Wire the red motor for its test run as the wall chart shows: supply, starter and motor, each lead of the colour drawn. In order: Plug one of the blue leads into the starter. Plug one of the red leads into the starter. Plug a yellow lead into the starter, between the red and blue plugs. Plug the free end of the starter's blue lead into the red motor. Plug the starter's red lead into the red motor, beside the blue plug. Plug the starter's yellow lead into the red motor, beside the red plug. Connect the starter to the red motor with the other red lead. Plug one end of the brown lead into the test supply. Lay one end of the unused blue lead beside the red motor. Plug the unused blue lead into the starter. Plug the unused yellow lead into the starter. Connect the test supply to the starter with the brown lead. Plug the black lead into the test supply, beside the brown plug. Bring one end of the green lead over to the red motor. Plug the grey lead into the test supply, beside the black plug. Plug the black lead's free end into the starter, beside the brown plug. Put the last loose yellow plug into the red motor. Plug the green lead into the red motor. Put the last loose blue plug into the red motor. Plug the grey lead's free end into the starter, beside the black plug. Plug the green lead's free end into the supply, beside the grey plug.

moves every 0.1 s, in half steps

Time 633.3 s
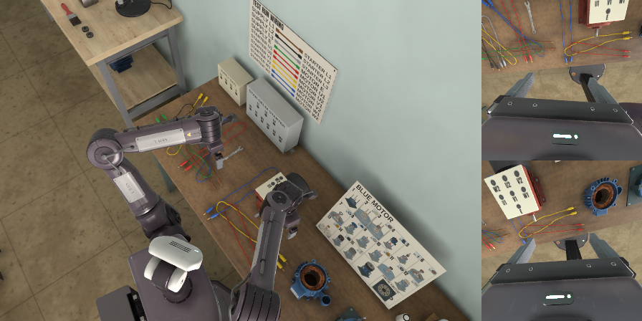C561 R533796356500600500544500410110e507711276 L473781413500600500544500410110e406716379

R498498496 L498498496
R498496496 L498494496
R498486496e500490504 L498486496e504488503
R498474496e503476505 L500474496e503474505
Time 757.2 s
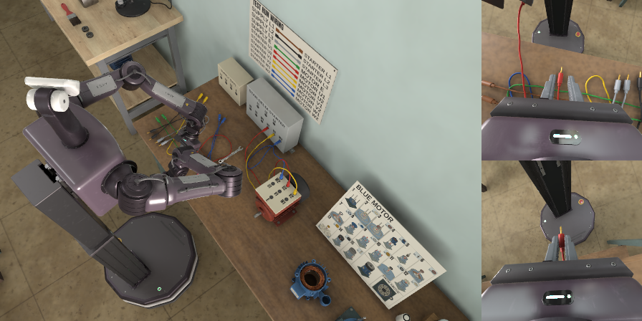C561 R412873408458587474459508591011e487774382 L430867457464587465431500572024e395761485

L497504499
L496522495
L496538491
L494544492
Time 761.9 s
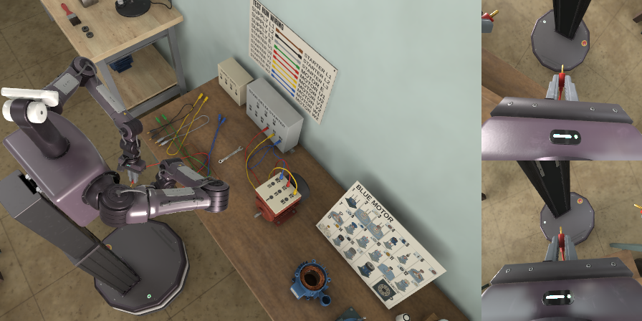C561 R398873394457587476463507593011e475774369 L374873429487594469408499538012e341769497

B446509500
L504500503 B452508501
L504500505500500500500 B463506501
B477504500
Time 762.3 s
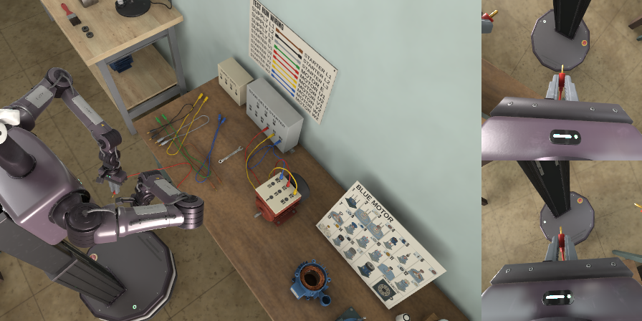C561 R382873382457587476463507593011e458774356 L357873417487594470408500538012e324769484

hold
hold
hold
hold
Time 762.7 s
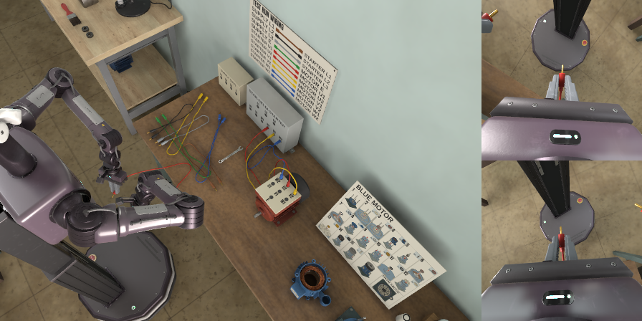C561 R382873383457587476463508593011e456774355 L358874418487594469408499538012e322769483

R495496494500500500500
hold
hold
R500500500
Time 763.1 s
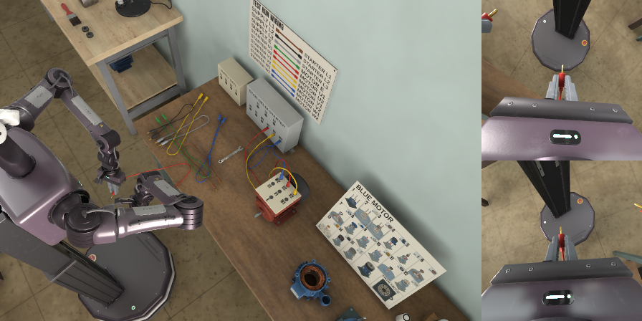C561 R381873382457587476463508593011e457774355 L357873417487594470408500538012e322769483

hold
hold
hold
hold
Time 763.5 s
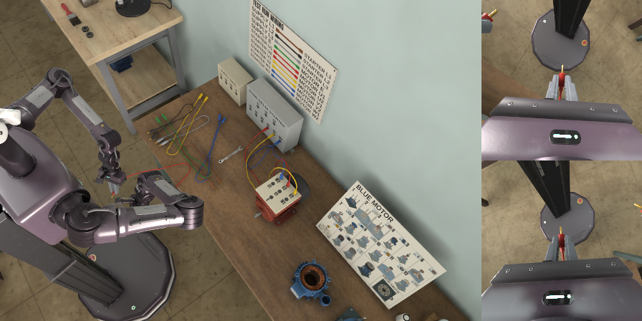C561 R382873382457587476463508593011e457774355 L358874418487594469408500538012e322769483

R500490500502498499500 L501490502502496499500
R505480506506496499500 L504480509504492500500
R517464516513488500500 L514464524510482502500
R527448527521480498500 L525450537514468502500
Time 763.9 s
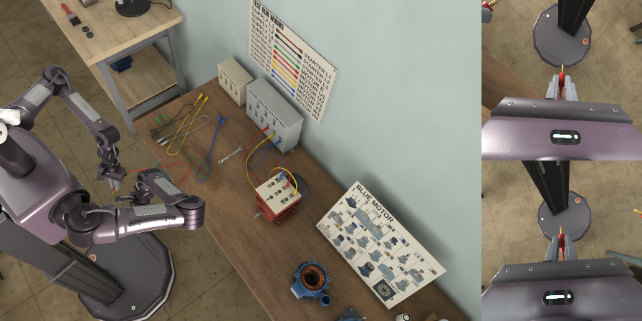C561 R384867385458589479457501590011e458771354 L360868422490596473404498528012e321766484

R536432538530474497500 L535434554520456499500
R545422547536468496500 L542424567523446497500
R548416552538462495500 L545420574523438497500
R551414553539460492500 L547418577522436496500e489450505
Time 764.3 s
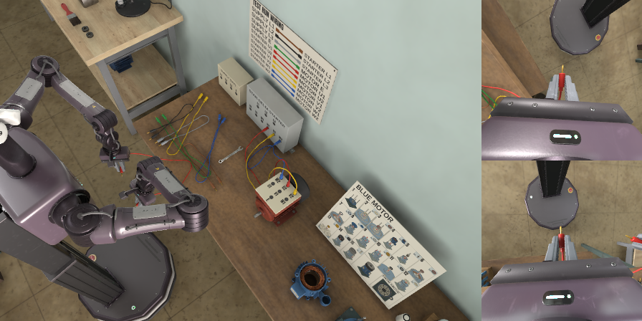C561 R395849396465594495435480573011e462758348 L370851437500599488401498484012e315757486

R551414555539460490500 L550418578522436491500e491450504
R552414557539460488500e505468484 L549418576521434488500e488454503
R551414555538460486500e504492485 L547418577517434485500e489444501
R553416554537462484500e500436469 L547418582515434481500e492428497
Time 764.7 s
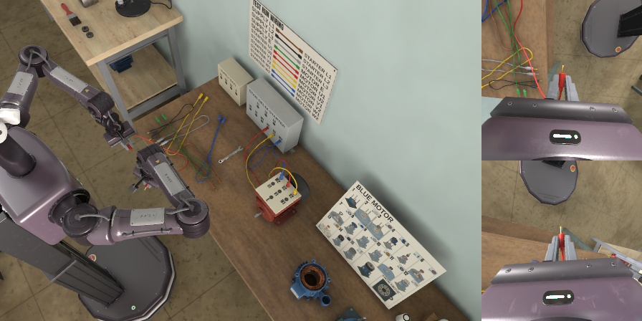C561 R406830409474596513414471541011e464749341 L381832455513599505422513439012e312745487

R555422558537468484500e498426470 L538424586512434483500e487436495
R557430561535472485500e498462468 L529430591509434482500e474458497
R559444565532480489500e499488471 L518442600504434480500
R560454568533488490500e501498470 L508452607500434482500
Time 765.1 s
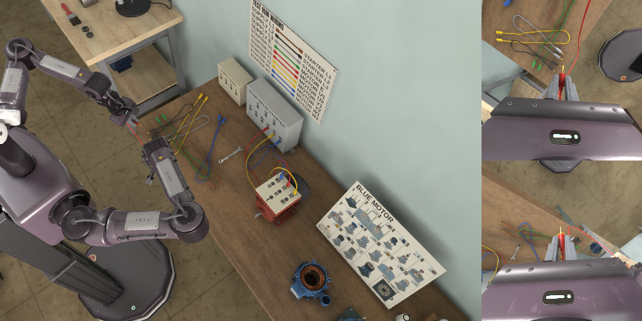C561 R420816423479592534405473517011e464738334 L387818476520596518465525410012e306735486

R564460571534494492500e500504473 L498458614498434483500
R567464572533498495500e499506480 L496462618497434481500
R566466570533498495500 L495464616497436479500
R562466568533498495500 L493464613497438479500
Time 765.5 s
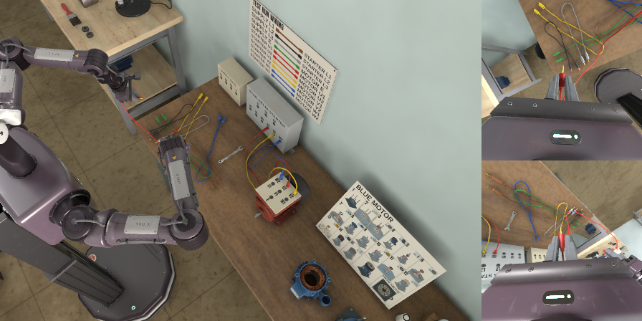C561 R435808439482582555404474507011e463739329 L386810503523594526517523404012e298735486

R556470559530498494500 L494468601497444481500
R550474551526498494500 L495472585497452484500
R535482534519500497500 L496480560498466487500
R521488521513500498500 L497486535498480492500
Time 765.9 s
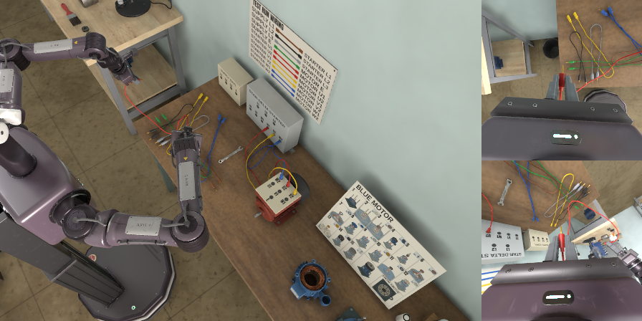C561 R445804450484572568403476502011e464742328 L385805520524592531548517414012e296736486

R508492507 L498492514500490496500
L498496501
hold
R499498498
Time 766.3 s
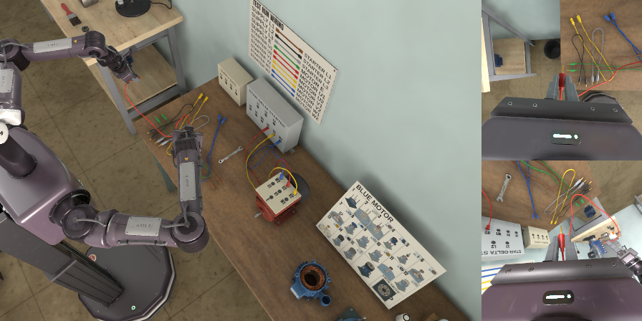C561 R445803451484571569403477501011e464742328 L385804521524592532551516415012e296736486

hold
hold
hold
hold
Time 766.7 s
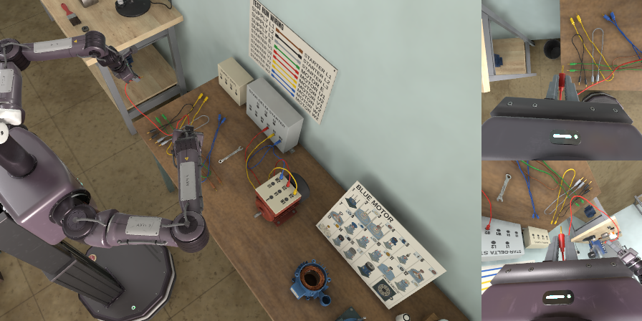C561 R445803451484571569403477501011e464742328 L385805521524592532551516415012e296736486

hold
hold
hold
B502498498
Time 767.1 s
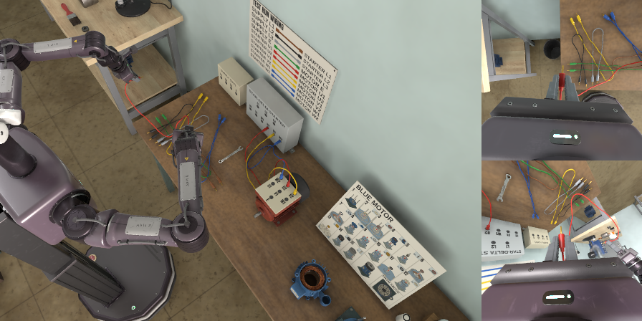C561 R445803451484571569403477501011e464742328 L385804521524592532551516415012e296736486

B509494490
L503498496 B518487480
B526480470
B532474462
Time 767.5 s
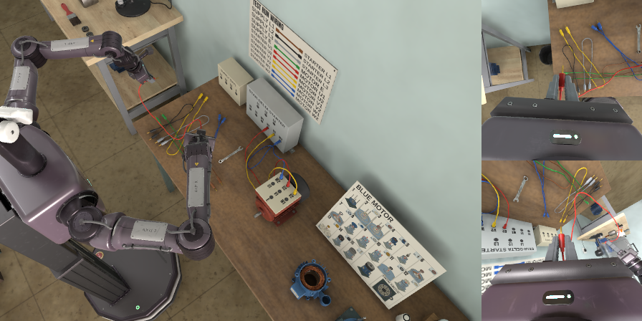C561 R462803445489571570403477508011e470742323 L407805519527592530545516412012e313736489

B537470456
B540468454
B539469455
B537470457
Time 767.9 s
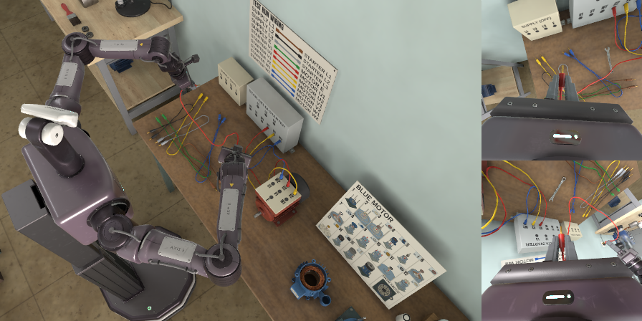C561 R496803428499571571405477522011e485742306 L452805510530592526532516407012e352736493

B533474461
B527479469
B519485478
B510492488
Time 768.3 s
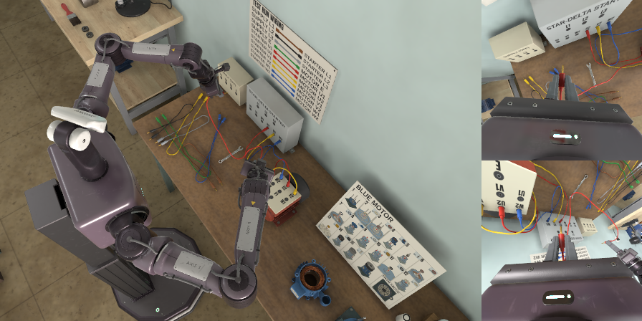C561 R515803415505571571408476530011e495742294 L479805500532592524524516404012e380736493

hold
hold
hold
hold
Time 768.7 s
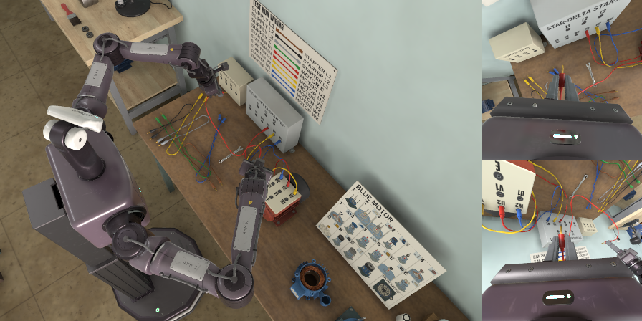C561 R513802416506571570407477530011e495742293 L477804501533592523524516404012e382736493

hold
hold
hold
hold
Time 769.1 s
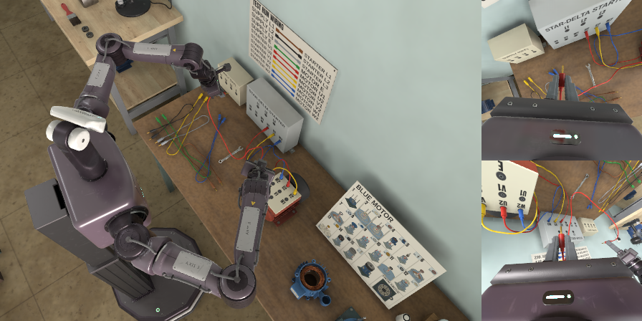C561 R515803415505571570408477530011e495742293 L478805500532592523523516404012e382736493

hold
hold
hold
hold
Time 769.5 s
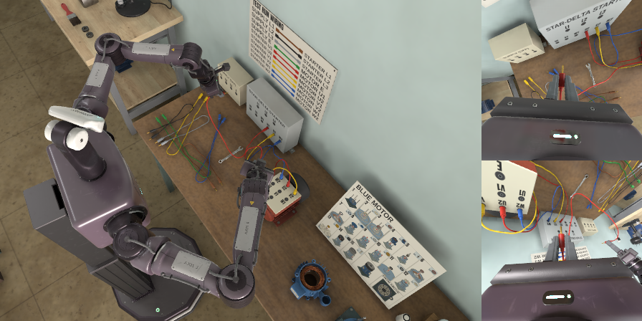C561 R514803416505571570407477530011e495742293 L478804501532592523524516404012e382736493

hold
hold
R510498502504498494500 L500502500499496498500
R525498506505494488500 L504510503499490494500
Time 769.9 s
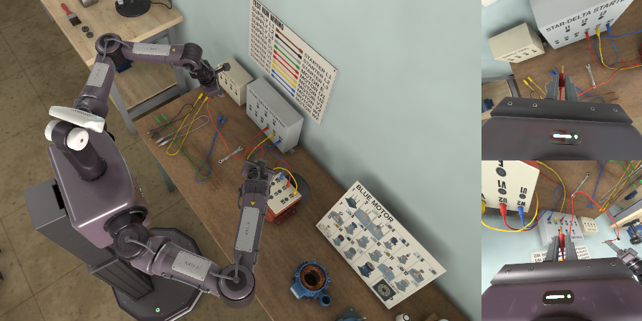C561 R516803416506570571406479529011e495742293 L478805501533592524526515405012e382736493

R543500510510492484500 L510520506498484492500
R555506513514490478500 L516528510497480488500
R555520507514490475500 L517540512497478486500
R548534499513490476500 L516548510497476486500
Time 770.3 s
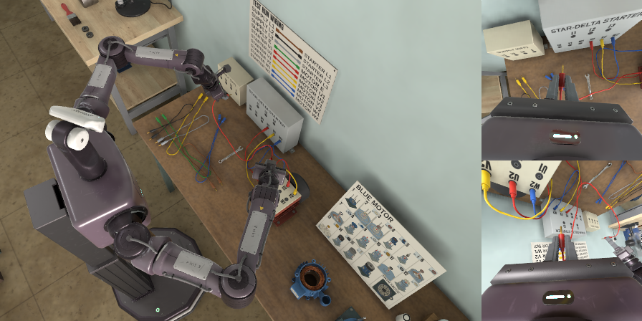C561 R528806418511562578402493520011e496746294 L482813504537589527542510410012e383740493

R533550486509494482500 L512554510496478487500
R516562479505496488500 L509558509497482488500
R504564476504498494500 L509562509497486490500
R499556476 L511562508498490492500e519524497
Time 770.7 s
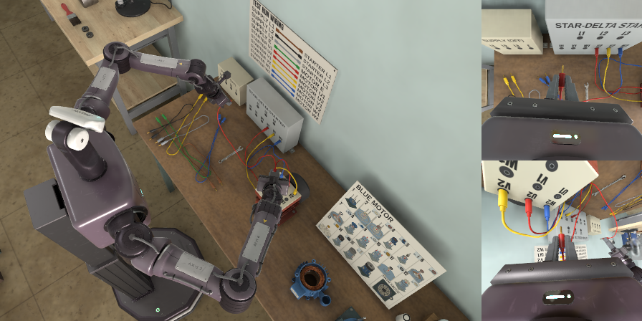C561 R531820414513558581401500517011e495752292 L485827506540587530554504416012e385746494

R497542481 L514560511497492495500e527520496
R498524487 L518558514497494495500e529522495
R499512494 L519558515500496496500
L519558515
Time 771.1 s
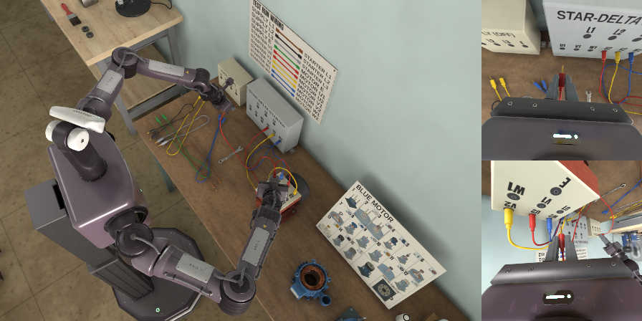C561 R531825412514557581401500517011e494755291 L489841509541586531558502418012e390751493

L520558514499498498500
L519558515
L519556515499498498500
L519552515
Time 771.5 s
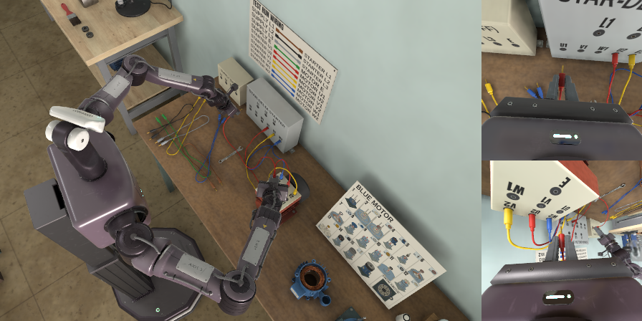C561 R531825412514558581401500517011e494754291 L494854513541586530559500419012e397758490

L517546512
L513538509502498499500e534522479
R496498497 L508526507
L504514505
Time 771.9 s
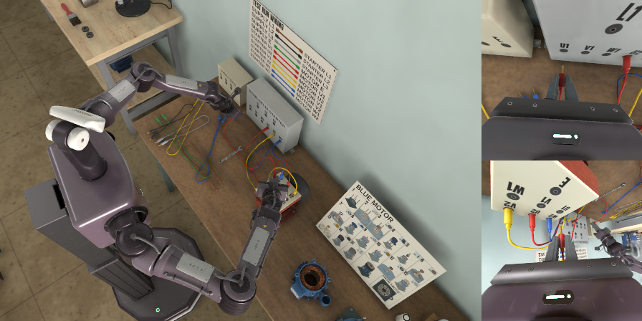C561 R531825412513558581401500517011e494754291 L498862516541586531560501420012e403763486

L500506500499500498500
hold
hold
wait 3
R499498498
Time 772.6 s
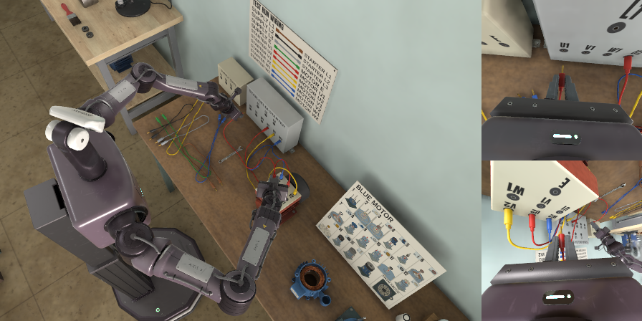C561 R531825412513558581401500517011e494754291 L498863516542585531560500420012e403764486

L498496501
R499498498
hold
L498498496
L499498498
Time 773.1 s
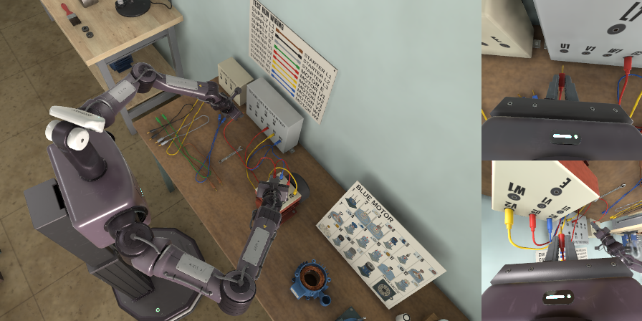C561 R532825412514558581401500517011e494754291 L498862516542585531560500420012e403764486

R497504499 L503498501
R497512499 L507498505
R497518499501500497500 L513500509
R497522499 L517500512
